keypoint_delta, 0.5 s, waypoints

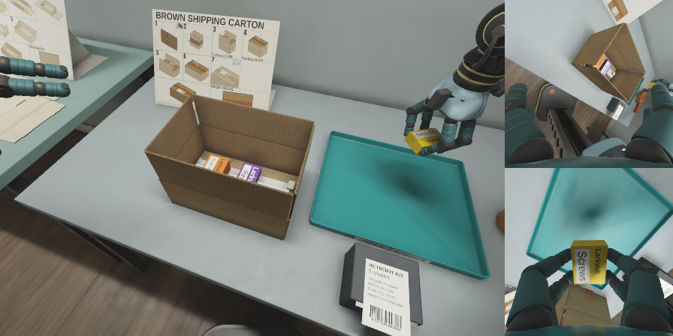R 363 353 355, 0 100 1, 20 1 -98, 39, tips 19 -27 130, 19 28 131, -19 28 131, -19 -27 131. L -301 218 243, 47 82 33, 78 -56 28, 112, tips 19 87 118, 19 -86 119, -19 -88 118, -19 88 118. Base. Head 0 52. Camera 548, 0 79 62, 100 0 0

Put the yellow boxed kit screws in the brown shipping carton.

R298447478478500469521499526t500521493i500467487m500467487r500531487 L500500500t500501500i500498500m500500500r500500500 B500500500
